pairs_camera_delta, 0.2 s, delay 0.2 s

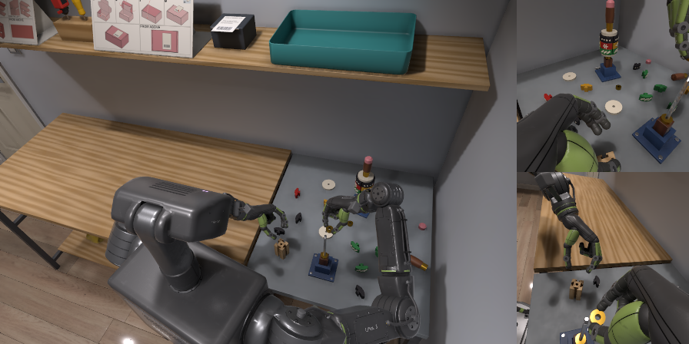R 221 169 1041, -22 83 52, -60 -53 60, 8, tips 15 30 124, 16 61 125, 7 45 63, -10 43 56, -22 41 51. L 70 200 1161, 54 79 28, -64 60 -48, 40, tips 15 -19 124, 24 -74 125, 7 -74 125, -10 -40 66, -22 -39 60. Base. Camera 1889, -11 -69 -72

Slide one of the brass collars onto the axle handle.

R: position x=-12 y=+6 z=-2 rotation rx=-0.6 ry=-2.5 rz=-1.7 grip=-8 thumb thumb_x=+1 thumb_y=+4 thumb_z=-1 index index_x=+1 index_y=-4 index_z=-1 middle middle_x=+0 middle_y=-1 middle_z=+3 ring ring_x=+0 ring_y=-1 ring_z=+2 little little_x=+1 little_y=+0 little_z=+2 | L: position x=+0 y=+0 z=+0 rotation rx=+0.0 ry=+0.0 rz=+0.0 grip=+1 thumb thumb_x=+0 thumb_y=+0 thumb_z=+0 ring ring_x=+0 ring_y=+0 ring_z=+0 little little_x=+1 little_y=+0 little_z=-1
